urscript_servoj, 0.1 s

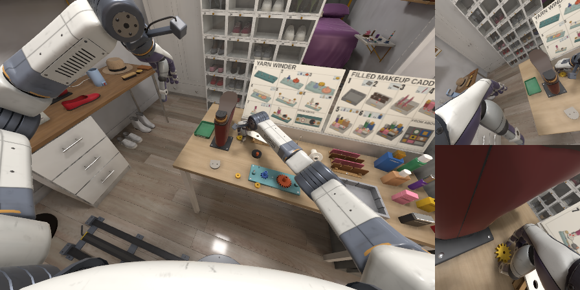R joints 55 11 -50 52 38 -54 9, 737 -88 15, 0 0 -100, 94 35 0, 22, tips 15 21 124, 15 71 125, 7 44 68, -10 40 61, -21 39 55. L joints 96 45 -65 106 70 -97 54, 565 191 385, 0 0 -100, -100 0 0, 96, tips 15 12 123, 21 -106 124, 4 -106 125, -13 -107 122, -28 -104 102. Torso joints 682. Base. Camera 129 6 611, 67 5 -74, 7 -100 0
servoj([0.9658, 0.1932, -0.8648, 0.9032, 0.6702, -0.9367, 0.1657]) # right
rq_move(198) # right
set_thumb([0.015, 0.021, 0.124]) # right
set_index([0.015, 0.071, 0.125]) # right
set_middle([0.007, 0.044, 0.068]) # right
set_ring([-0.010, 0.040, 0.061]) # right
set_little([-0.021, 0.039, 0.055]) # right
servoj([1.6679, 0.7931, -1.1379, 1.8482, 1.2148, -1.6913, 0.9512]) # left
rq_move(0) # left
set_thumb([0.015, 0.012, 0.123]) # left
set_index([0.021, -0.106, 0.124]) # left
set_middle([0.004, -0.106, 0.125]) # left
set_ring([-0.013, -0.107, 0.122]) # left
set_little([-0.028, -0.104, 0.102]) # left
set_torso([0.682])
set_base([0.000, 0.000, 0.0000])

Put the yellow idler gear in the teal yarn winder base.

servoj([0.9670, 0.1957, -0.8638, 0.9081, 0.6712, -0.9410, 0.1664]) # right
rq_move(237) # right
set_thumb([0.016, 0.028, 0.123]) # right
set_index([0.016, 0.064, 0.124]) # right
set_middle([0.007, 0.044, 0.065]) # right
set_ring([-0.010, 0.041, 0.058]) # right
set_little([-0.021, 0.040, 0.053]) # right
